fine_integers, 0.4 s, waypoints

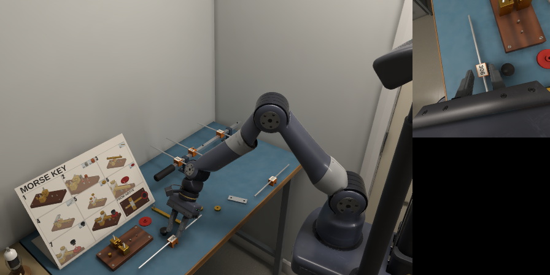R 540 279 55, 9 57 -82, 99 -15 1, 34. Base. Camera -30 969 994, 45 -72 -54, -85 -52 -2
53973,27908,5528,-20260,-17454,-6489,3404,0,0,0

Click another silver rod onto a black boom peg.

54071,28903,3128,-20173,-17544,-6447,3404,29,-14,0
